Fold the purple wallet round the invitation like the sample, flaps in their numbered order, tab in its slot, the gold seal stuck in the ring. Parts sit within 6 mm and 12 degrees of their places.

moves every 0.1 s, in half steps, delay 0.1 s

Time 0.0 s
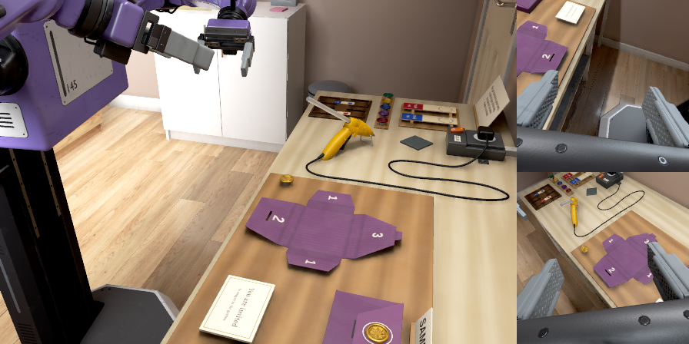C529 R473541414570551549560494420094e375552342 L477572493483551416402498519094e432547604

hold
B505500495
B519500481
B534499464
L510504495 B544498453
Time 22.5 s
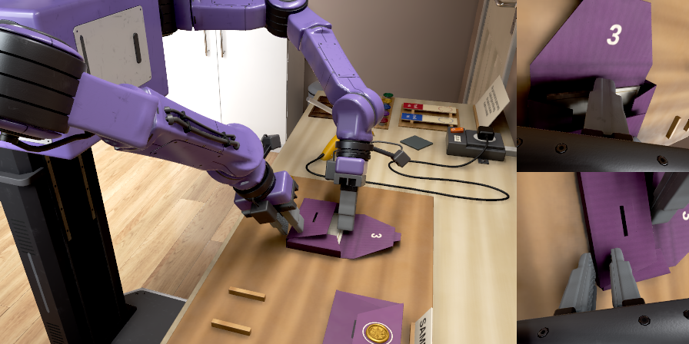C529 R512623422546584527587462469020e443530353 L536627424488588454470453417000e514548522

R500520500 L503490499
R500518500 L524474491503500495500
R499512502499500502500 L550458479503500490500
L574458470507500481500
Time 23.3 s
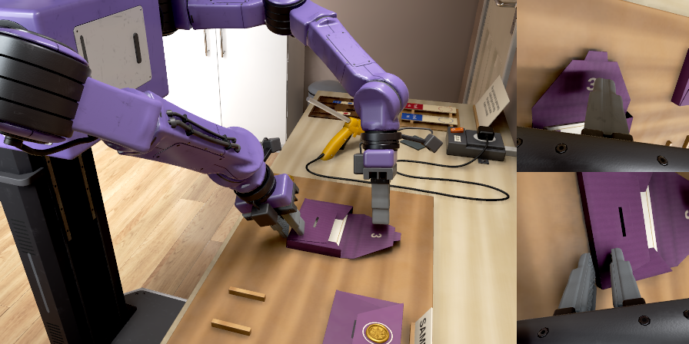C529 R512625422546584527587462470021e444531353 L555619417505592461463465414000e513544508

L569510474507498481500
L544510485505498489500
hold
hold
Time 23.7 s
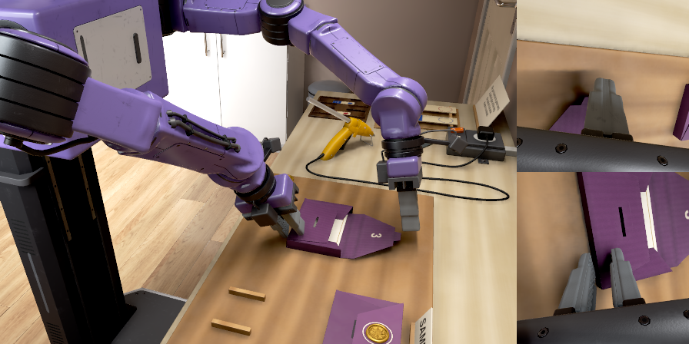C529 R512625422546584527587462470021e444531353 L564621413513593465462472412000e510546499

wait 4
L503502499
hold
L503502499
L503502499
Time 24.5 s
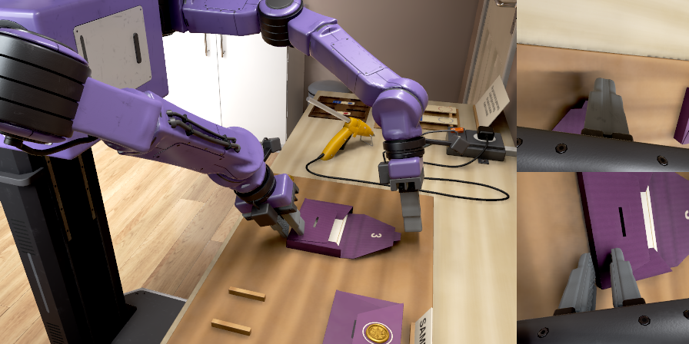C529 R512625422546584527587462470021e444531353 L564621413513593465462472412000e510547499

hold
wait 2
L503518499496500488500
L501530498493502477500
L498532499490502470500
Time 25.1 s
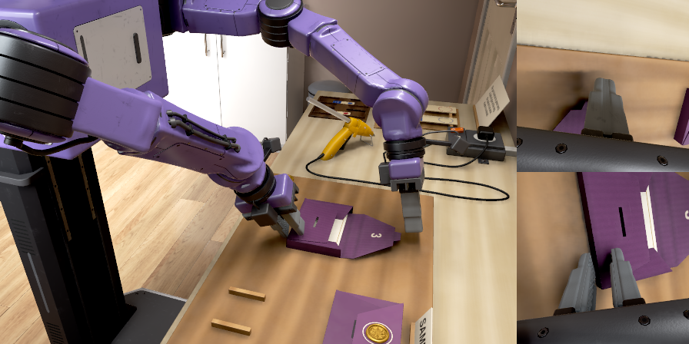C529 R512625422546584527587462470021e444531353 L564622413517592464461472412000e511547501

Re503502502 L495522501489502472500e508478529
L489512503491500480500
L485506505
L484498504
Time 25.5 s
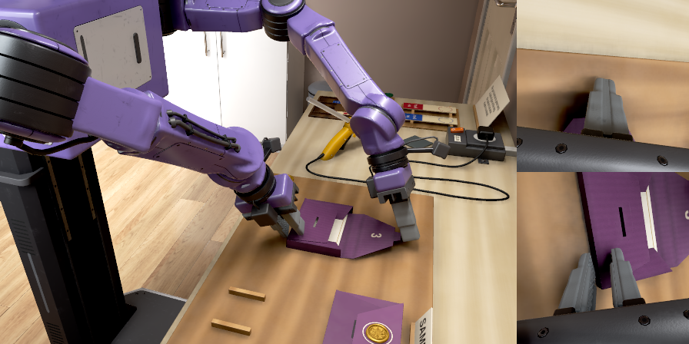C529 R512625422546584527587462470021e444530353 L563626414530586458456474414000e512543505

L482494506
L480486506
L481484507
L484496507501500503500
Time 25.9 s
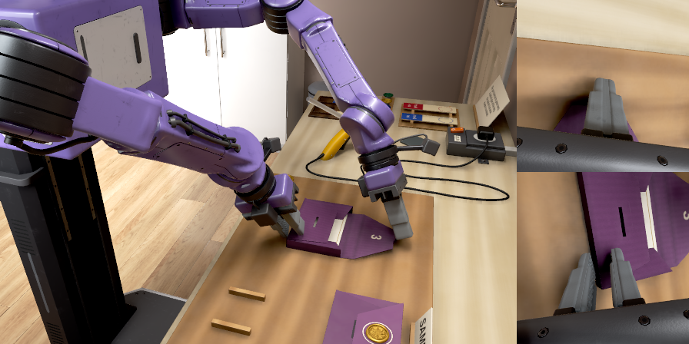C529 R512625422546584527587462470021e444530353 L560624415530586458456473414000e512540507

L485514505502500504500
L488524504503500507500
L492524502
L497520501503500507500
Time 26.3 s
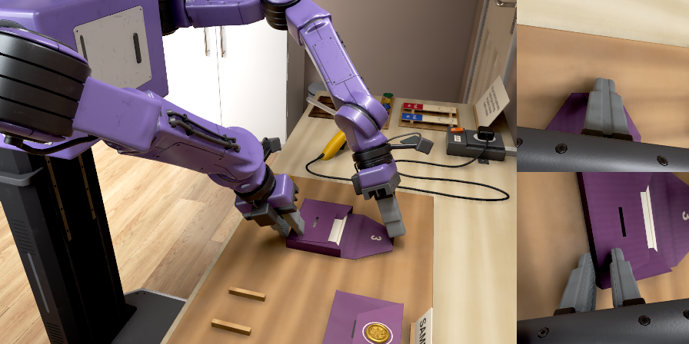C529 R512625422546584527587462470021e444530353 L557626416529587459457473414000e513541507

L500518500501500505500
L500512500501500505500
L500508500503500507500
L503500499506500513500
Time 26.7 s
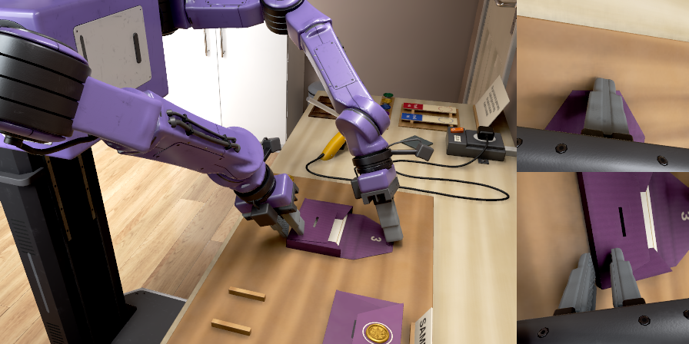C529 R512625422546584527587462470021e444530353 L557627416526588460457473414000e513542506

L508494498508500521500
L520494494510500527500
L530498490510500530500
L522508490508500526500
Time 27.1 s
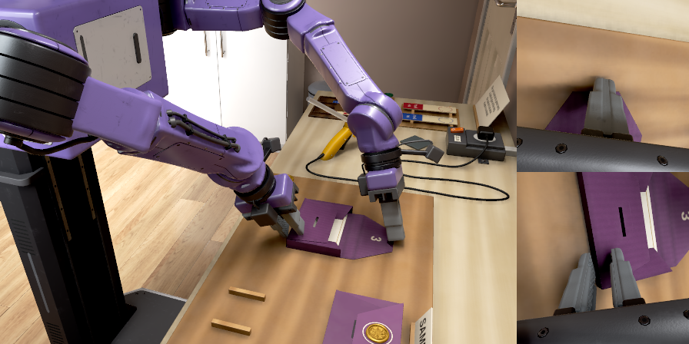C529 R512625422546584527587462470021e444530353 L559627415515592464461472412000e511547501

L508514495
L496512500
L491506504
L491498504
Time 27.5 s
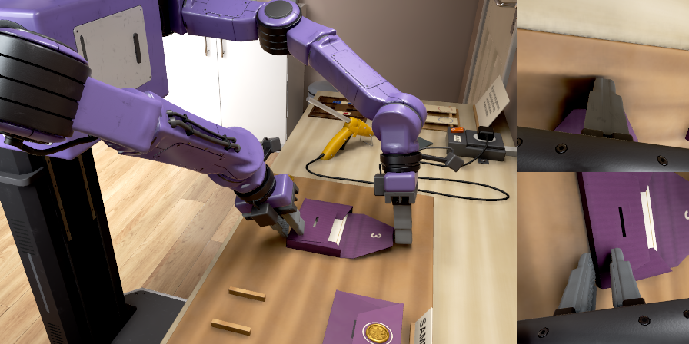C529 R512625422546584527587462470021e444530353 L560628414507594467463471412000e510550497

L493488503
L489472503
L482456506499502497500
L470440510499502495500
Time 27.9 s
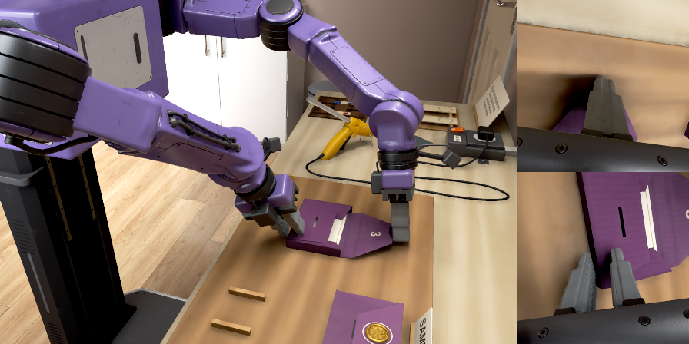C529 R512625422546584527587462470021e444530353 L559625415507594466463471412000e511546500

L458432515498500492500
L444434520496500491500
L432444524496500491500
R498510499 L418462527493502496500
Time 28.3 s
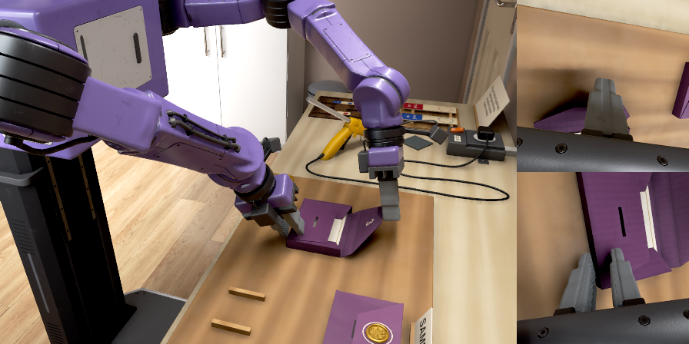C529 R512625422546584527587462470021e444530353 L552614418512593465462472412000e513534511

R497510501 L410482532492502502500
R496510500 L416506531489504507500
R495510501 L428524526489504510500
R495510501 L446536519488504512500
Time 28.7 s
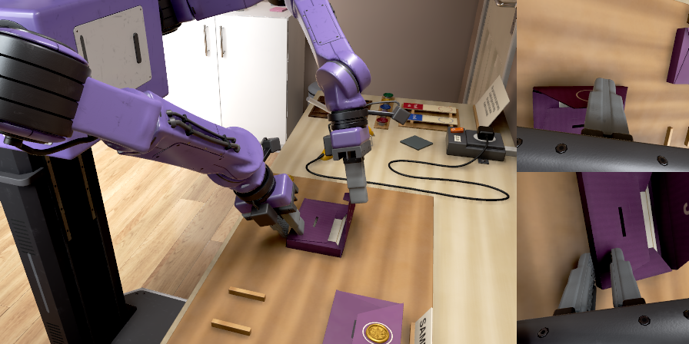C529 R512625422546584527587462470021e444531353 L538611423512591460460467414000e513529521

R492510502 L459538513491504511500
R495510501 L474538508492504509500e503518518
L482534506495502509500e503518507
L491524504
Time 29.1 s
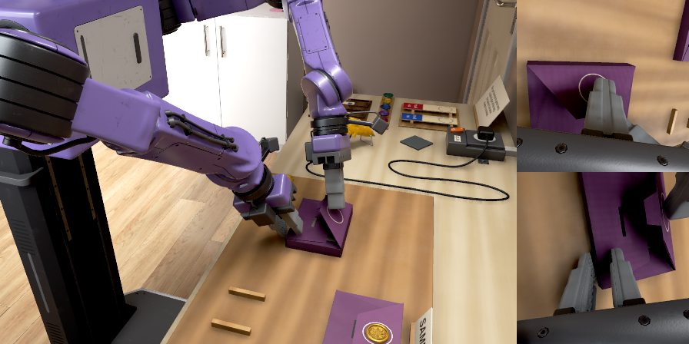C529 R511625422547584527587462470021e443531353 L531616425507589455461461417000e513532525

hold
L500506500
hold
hold
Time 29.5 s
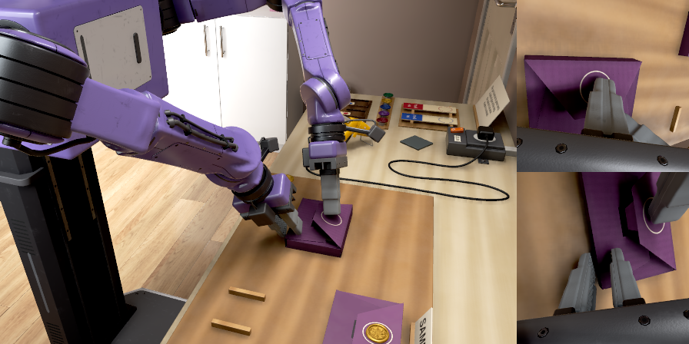C529 R511625422546584527587462470021e443531353 L530619425504588454461459418000e514534525

hold
R497510501 L500506500
R495510501 L500510500
L499514502
